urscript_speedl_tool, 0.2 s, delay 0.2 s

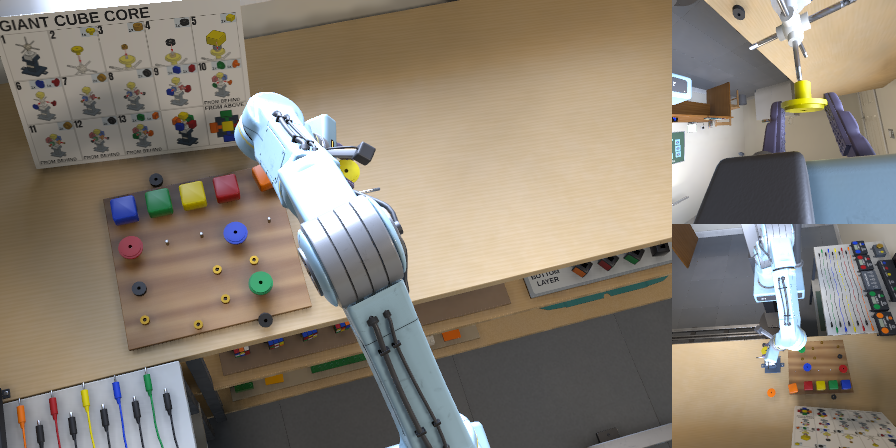R 82 1089 545, 62 79 -2, -1 3 100, 40. Base. Camera 1336, 6 92 40, 100 -6 0

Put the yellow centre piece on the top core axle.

speedl(in_tool([0.017, 0.000, 0.025, 0.00, 0.00, 0.00]), a=5)
rq_move(152)
set_base([0.000, 0.000, 0.00])
